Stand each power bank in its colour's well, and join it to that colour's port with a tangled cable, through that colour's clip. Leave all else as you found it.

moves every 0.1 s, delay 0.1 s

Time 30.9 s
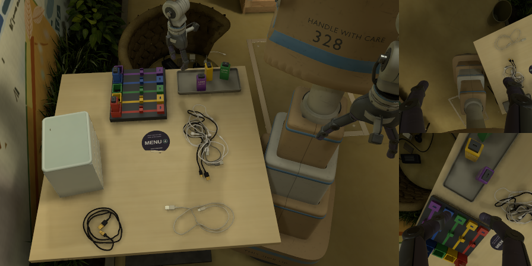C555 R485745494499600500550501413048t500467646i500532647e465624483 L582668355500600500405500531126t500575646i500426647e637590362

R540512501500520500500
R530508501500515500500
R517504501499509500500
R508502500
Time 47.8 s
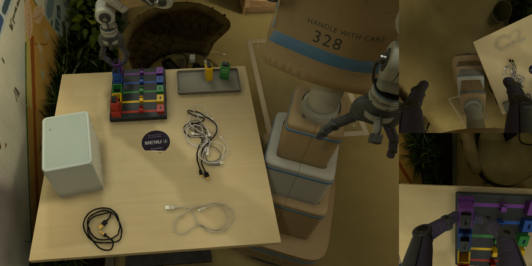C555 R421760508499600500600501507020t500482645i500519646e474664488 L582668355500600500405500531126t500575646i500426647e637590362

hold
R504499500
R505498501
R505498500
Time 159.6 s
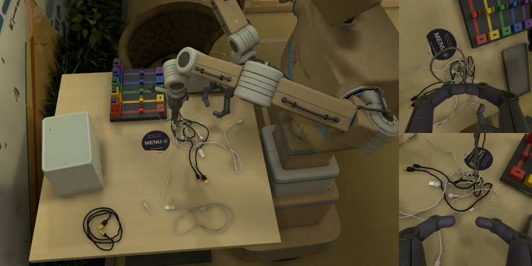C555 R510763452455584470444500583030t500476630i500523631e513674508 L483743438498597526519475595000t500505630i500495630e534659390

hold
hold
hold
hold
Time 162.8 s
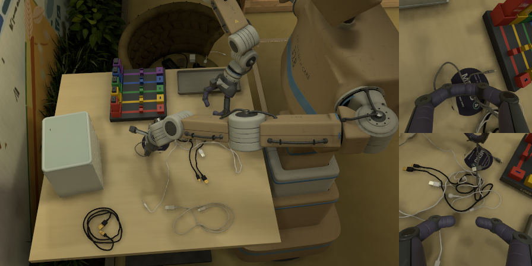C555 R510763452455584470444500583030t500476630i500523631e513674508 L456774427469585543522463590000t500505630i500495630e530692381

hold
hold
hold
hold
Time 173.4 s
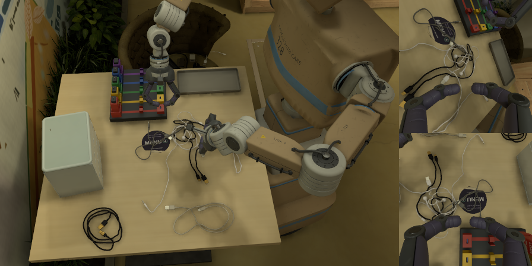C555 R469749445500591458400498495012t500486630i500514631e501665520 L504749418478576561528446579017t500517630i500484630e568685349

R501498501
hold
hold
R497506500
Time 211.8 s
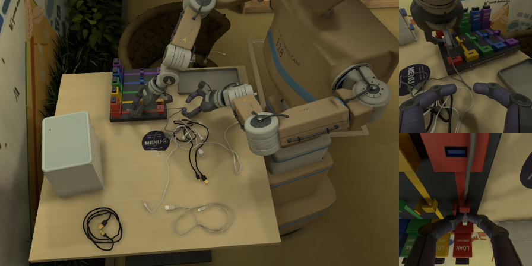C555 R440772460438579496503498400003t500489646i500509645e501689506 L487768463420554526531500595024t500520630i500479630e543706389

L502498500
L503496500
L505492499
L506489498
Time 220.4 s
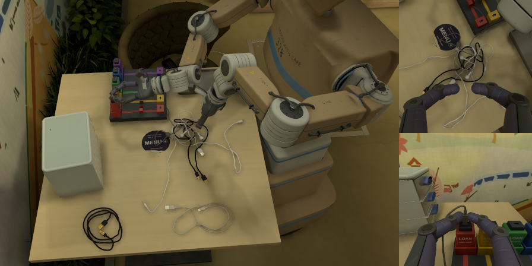C555 R426751461403524494495504600003t500489645i500509646e505729524 L502747432471594517536494593018t500517630i500483631e549675375

hold
R502499501
hold
hold
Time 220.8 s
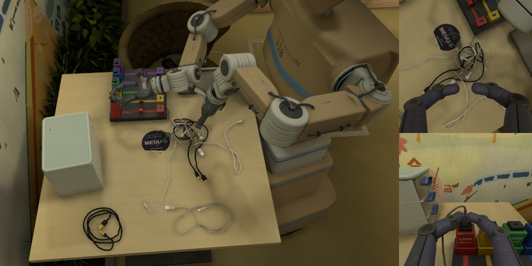C555 R426751461403524494495504600003t500489645i500509646e505729524 L502747432471594517536494593018t500517630i500483631e549675375

hold
R501498501501500500500
R501497501
R501497501501500500500
hold
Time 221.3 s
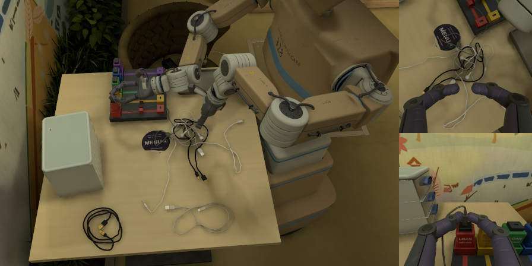C555 R426751461403525494495503600003t500489645i500509646e505728524 L502747432471594517536494593018t500517630i500483631e549675375

hold
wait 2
R502499501
R502500501
R502501500
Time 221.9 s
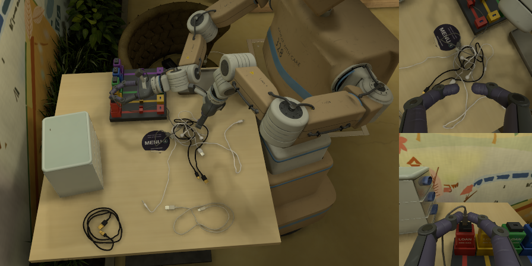C555 R426751461403525495495503600003t500489645i500509646e505728524 L502747432471594517536494593018t500517630i500483631e549675375

R501502500
R501502501
R502503501
R502503500
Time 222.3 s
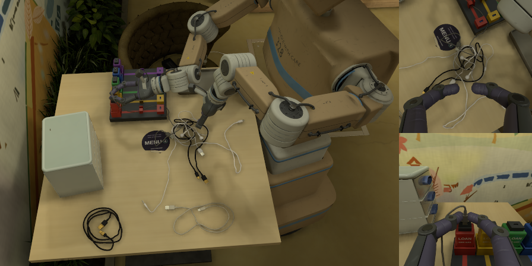C555 R426751461403524495495503600003t500489645i500509646e505729524 L502747432471594517536494593018t500517630i500483631e549675375

R502504500
hold
R501499501500500500500
hold
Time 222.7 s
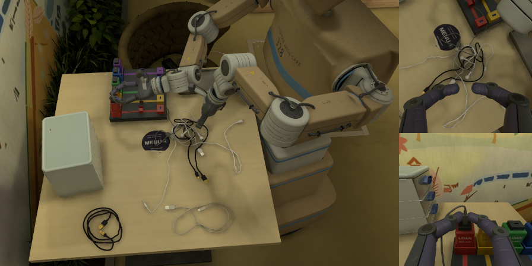C555 R426752461403524495495503600003t500489645i500509646e505729523 L502747432471594517536494593018t500517630i500483631e549675375

hold
R502499500
hold
hold
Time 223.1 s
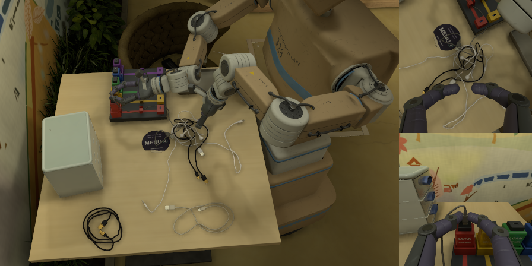C555 R426752461403524495495503600003t500489645i500509646e505729523 L502747432471594517536494593018t500517630i500483631e549675375

hold
R502500501501499499500
R502502501
R502503500500500500500
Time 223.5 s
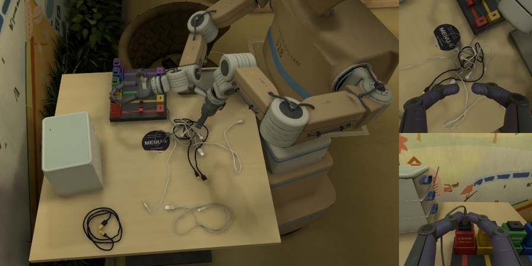C555 R426752461403525494494503600003t500489645i500509646e505729524 L502747432471594517536494593018t500517630i500483631e549675375

R502505500
R501506501
R502507501
R502508501
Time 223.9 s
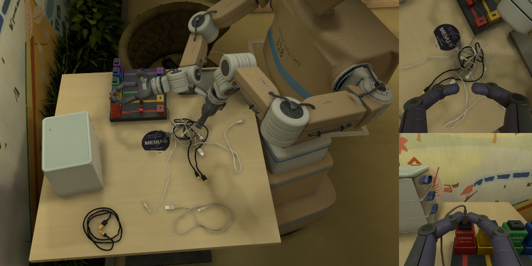C555 R426752461403524494495504600003t500489645i500509646e506729524 L502747432471594517536494593018t500517630i500483631e549675375

R502509501
R502510501
R501508500
R502508501
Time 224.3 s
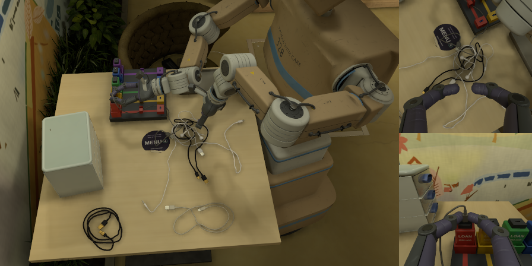C555 R426753461403524494495504600003t500489645i500509646e506730523 L502747432471594517536494593018t500517630i500483631e549675375

hold
hold
R502506501t500532480i500458468
R502503501t500513494i500481491
R502501501t500499500i500500501
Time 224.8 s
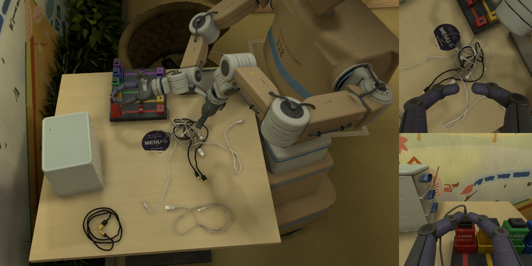C555 R426753461403524494495504600004t500489645i500510646e506730523 L502747432471594517536494593018t500517630i500483631e549675375

R502498501t500497500i500502500
R502497501500499500500t500495500i500504500
R502496501t500495500i500506499
R504496501t500495500
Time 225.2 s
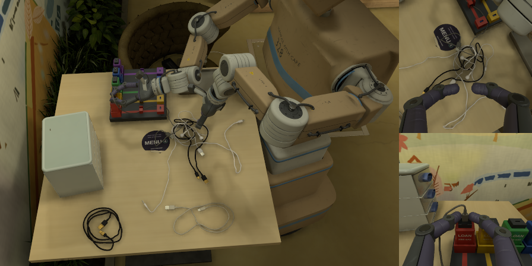C555 R426753461403524493494503600012t500485646i500513646e506730524 L501747432471594517536494593018t500517630i500483631e549675375

R506496501t500498500i500503500
R509495501
R513494501
R518490502
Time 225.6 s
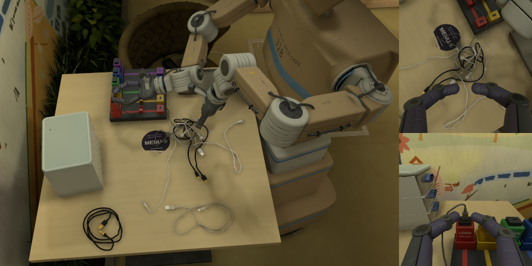C555 R429752461403524493494503600019t500482646i500517646e505729525 L502747432471594517536494593018t500517630i500483631e549675375

R522486502
R526482502500501499500e489478497
R530480502500501496500
R533481503501500491500
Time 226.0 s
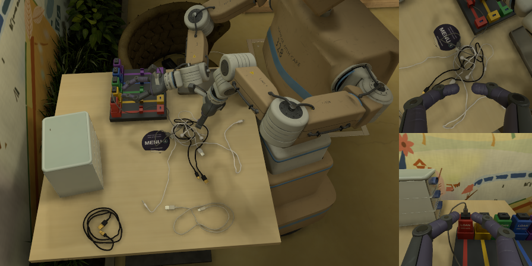C555 R437747461403525493494504600019t500482646i500517646e502723525 L502747432471594517536494593018t500517630i500483631e549675375

R535483503502500486500
R538484504502500484500
R539485503502500483500e497491504
R535487503502500483500
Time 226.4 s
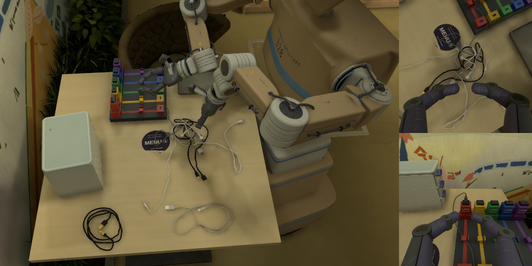C555 R454740462411545493493503600019t500482646i500517646e497710525 L502747432471594517536494593018t500517630i500483631e549675375

R532489502501500484500e504517504
R529491496501499488500e514544503
R518492500501500492500e524561502
R506496506e521547501
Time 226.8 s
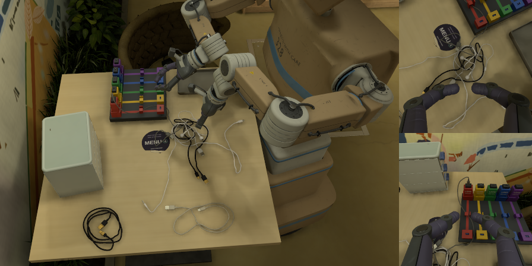C555 R466737462421561492493503600019t500482646i500517646e499717526 L502747432471594517536494593018t500517630i500483631e549675375

Re510520502
hold
R501498500
hold
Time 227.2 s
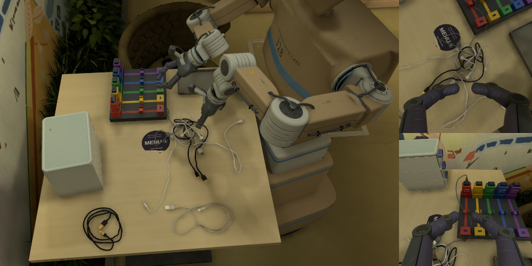C555 R467737463423564493494503600019t500482646i500517646e504728527 L502747432471594517536494593018t500517630i500483631e549675375

Rt500495502i500506502
Rt500478506i500522506
Rt500460504i500542504
Rt500454498i500548498
Ri500536495
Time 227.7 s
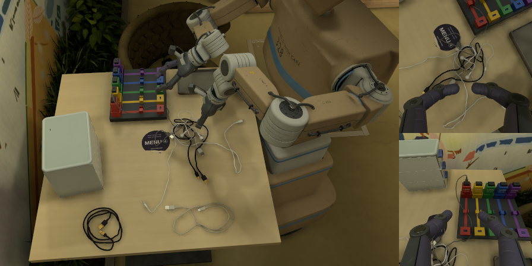C555 R467737463423564493494503600061t500460651i500538652e504728527 L502747432471594517536494593018t500517630i500483631e549675375

Rt500482495i500520495
Rt500492498
hold
Rt500499500
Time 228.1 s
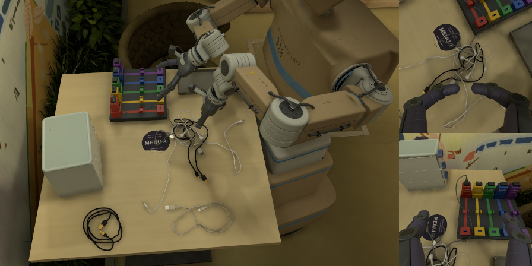C555 R467737463423564493494503600126t500427646i500573647e504728527 L502747432471594517536494593018t500517630i500483631e549675375

Rt500504500i500496500
Rt500510502i500481501
Rt500526506i500464503
Rt500535506i500453499
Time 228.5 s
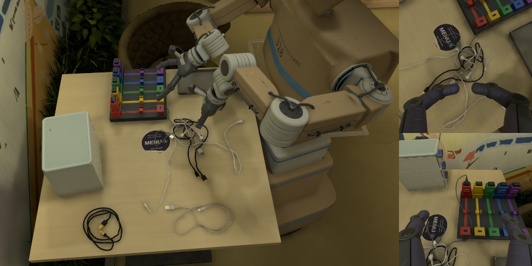C555 R467737463423564493494503600121t500430647i500567648e504728527 L502747432471594517536494593018t500517630i500483631e549675375

Rt500530503i500464498
Rt500520499
Rt500513497
Rt500513495
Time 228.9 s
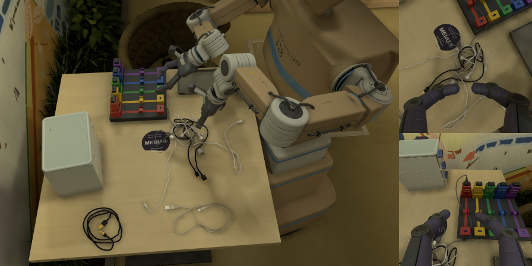C555 R467737463423564493494503600040t500466652i500522647e504728527 L502747432471594517536494593018t500517630i500483631e549675375

Rt500510495
hold
hold
hold
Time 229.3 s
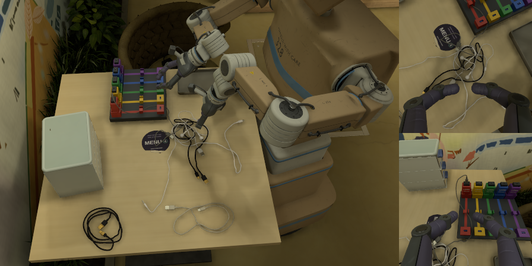C555 R467737463423564493494503600025t500479647i500520647e504728527 L502747432471594517536494593018t500517630i500483631e549675375

R499498498501499501500
R496496493503495504500
R493494487506490507500
R491493482509486510500
R489491475512482514500
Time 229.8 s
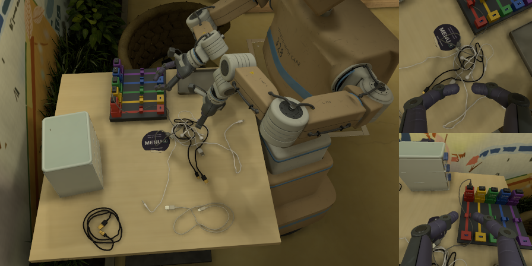C555 R465736461421561491488499599024t500480646i500520647e504728526 L502747432471594517536494593018t500517630i500483631e549675375

R488490469515478517500
R489491464518474519500
R490493459522470521500
R493496455526467524500
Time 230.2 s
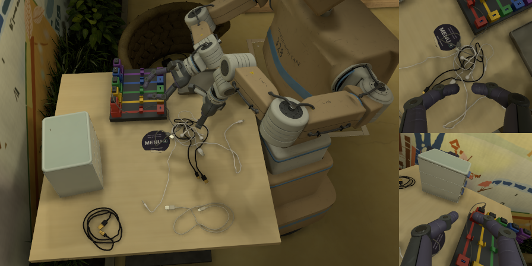C555 R459732447414544476460469586024t500480646i500520647e502724525 L502747432471594517536494593018t500517630i500483631e549675375

R498501452529464526500e495489498
R503508454531462526500e497492498
R508516457533460527500e496489499
R511526463534459528500e495485499
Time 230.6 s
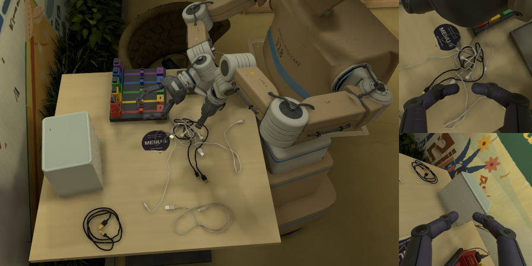C555 R456732426420530448448423536024t500480646i500520647e500719524 L502747432471594517536494593018t500517630i500483631e549675375

R513535472534458527500e495484499
R515541481536456527500e495482498
R519543489536454528500
R523539492536450533500
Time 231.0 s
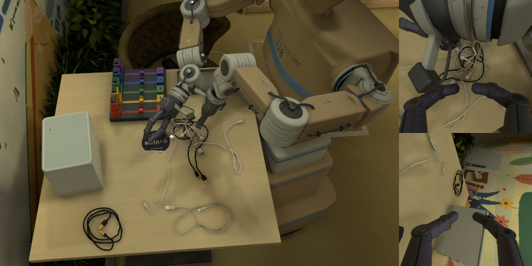C555 R462747411448538424485408464024t500480646i500520647e498711522 L502747432471594517536494593018t500517630i500483631e549675375

R522532495535448537500
R516525502533448538500
R507516511530451535500
R499507519528453532500
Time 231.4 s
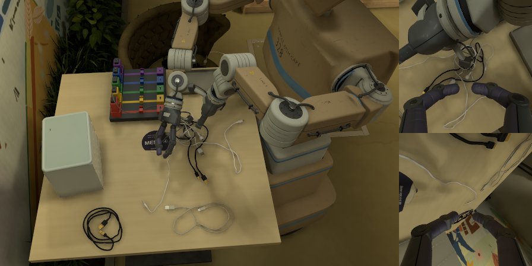C555 R471763409481562424564450442024t500480646i500520647e498699513 L502747432471594517536494593018t500517630i500483631e549675375

R493499526525456527500
R492495534522461519500
R494492538520467512500e508486486
R496488538517472507500e507491489
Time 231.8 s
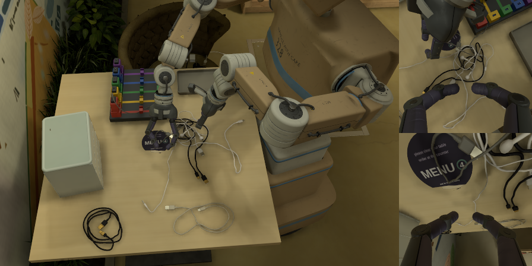C555 R469766421496584446600498490024t500480646i500520647e502686504 L502747432471594517536494593018t500517630i500483631e549675375

R499485535514476503500e507491489
R501483531511479501500e507492490
R503483524507483499500e506495492
R503484519505487499500e507497493
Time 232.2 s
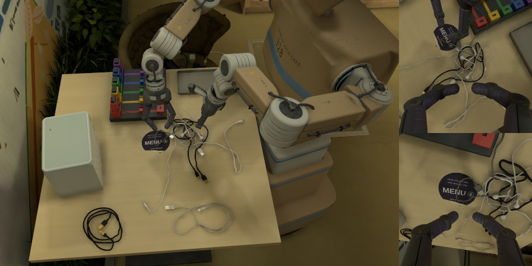C555 R468760436507593465596504528024t500480646i500520647e504681502 L502747432471594517536494593018t500517630i500483631e549675375

R504487514504490499500e506498493
R504490510503493499500e505500493
R503495506e502502496
Re501504497
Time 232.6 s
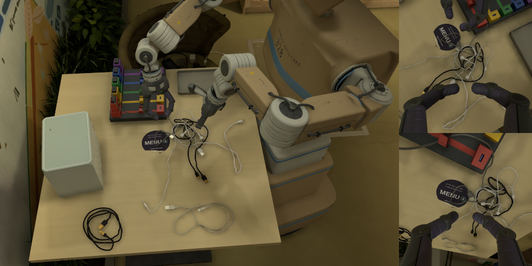C555 R468755442513595472590501543024t500480646i500520647e506678500 L502747432471594517536494593018t500517630i500483631e549675375

R502499502
hold
hold
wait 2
R503499502
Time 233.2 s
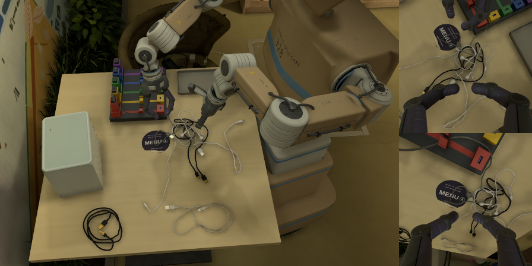C555 R468754442514595473590500544024t500480646i500520647e506678500 L502747432471594517536494593018t500517630i500483631e549675375

hold
R502499502
hold
R502499502
Rt500495500i500506500
R502505502t500489495i500512484
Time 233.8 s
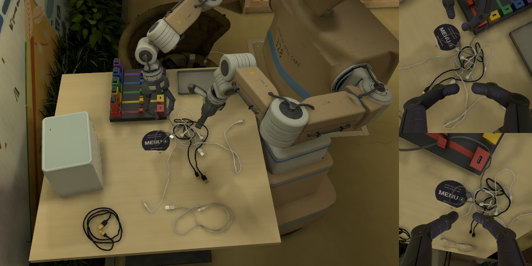C555 R469754443514595473590500544024t500479646i500520647e506678500 L502747432471594517536494593018t500517630i500483631e549675375

R502513502t500490488
R502524502t500493485i500507487
R502534502499499500500t500499489i500497495
R502533501t500502495i500487499
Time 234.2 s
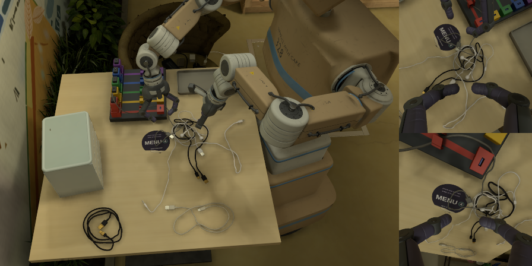C555 R469763443514595473590500544044t500469633i500530631e505681500 L502747432471594517536494593018t500517630i500483631e549675375

R502523501
R502513501t500503500i500489500
Rt500506500
R502499502t500514500
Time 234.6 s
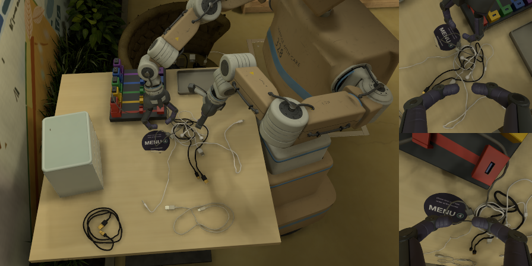C555 R469772443514595472590500544029t500472630i500517631e505689499 L502747432471594517536494593018t500517630i500483631e549675375

Rt500505498i500494497
Rt500500499i500499500
Rt500502500i500501500
Ri500501501
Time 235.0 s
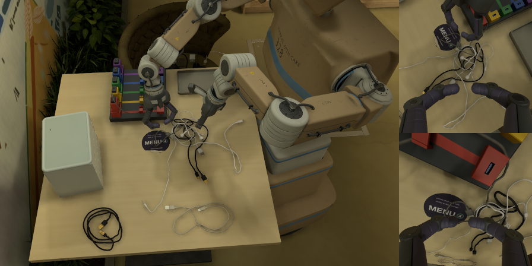C555 R469772443514595472590500544015t500480629i500512630e505689499 L502747432471594517536494593018t500517630i500483631e549675375

R503502501t500506500
R503507501500501501500t500502499i500498499
R503512501t500506497i500490495
R503515501t500501500i500499500
